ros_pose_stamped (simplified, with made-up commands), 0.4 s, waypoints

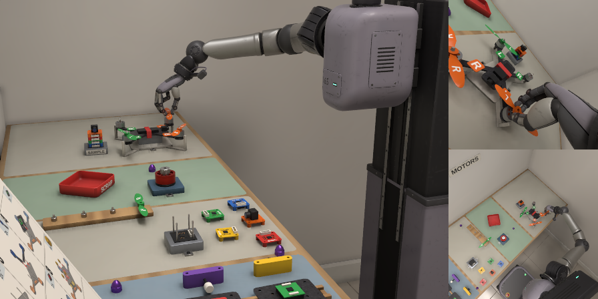R 371 -578 76, 0 0 -100, 100 -7 0, 8, tips 12 28 104, 20 49 105, 5 48 105, -8 37 47. Base. Camera 725 1150 523, -28 -91 -31, -96 30 -1
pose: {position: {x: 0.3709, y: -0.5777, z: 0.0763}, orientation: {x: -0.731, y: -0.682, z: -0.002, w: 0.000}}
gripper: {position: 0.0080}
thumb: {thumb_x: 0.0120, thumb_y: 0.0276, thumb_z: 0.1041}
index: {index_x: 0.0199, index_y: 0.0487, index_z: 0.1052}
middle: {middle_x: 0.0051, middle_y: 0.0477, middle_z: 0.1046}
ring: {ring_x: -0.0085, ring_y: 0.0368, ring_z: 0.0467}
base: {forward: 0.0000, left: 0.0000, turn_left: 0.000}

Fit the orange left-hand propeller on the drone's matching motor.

pose: {position: {x: 0.3706, y: -0.5778, z: 0.0674}, orientation: {x: -0.731, y: -0.682, z: -0.002, w: 0.000}}
gripper: {position: 0.0138}
thumb: {thumb_x: 0.0120, thumb_y: 0.0239, thumb_z: 0.1042}
index: {index_x: 0.0204, index_y: 0.0522, index_z: 0.1053}
middle: {middle_x: 0.0052, middle_y: 0.0515, middle_z: 0.1049}
ring: {ring_x: -0.0084, ring_y: 0.0368, ring_z: 0.0466}
